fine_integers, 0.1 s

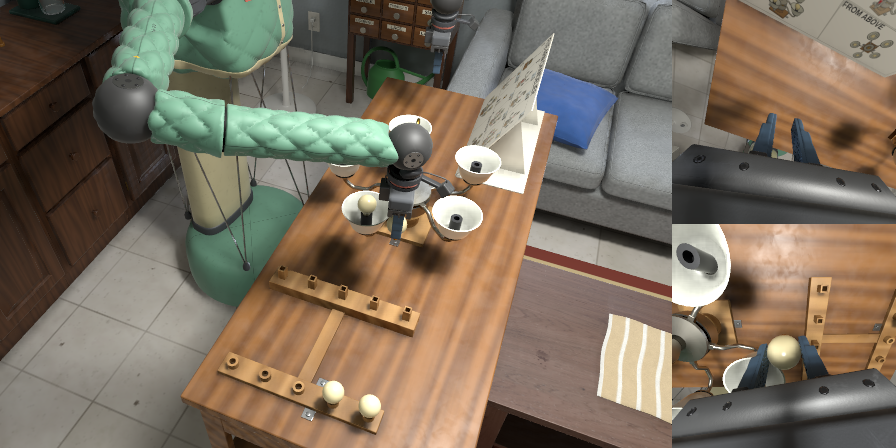R 797 -415 208, -1 -2 -100, 38 -92 1, 41. L 592 235 192, 0 0 -100, 34 -94 0, 23. Camera 1131 -1228 1101, -36 60 -72, 85 52 1
79662,-41534,20819,30676,6064,-201,4056,59158,23480,19240,30928,5420,17,2251

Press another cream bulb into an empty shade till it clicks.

80188,-36319,22329,30657,6199,-215,3094,59167,23463,19203,30924,5413,16,2251
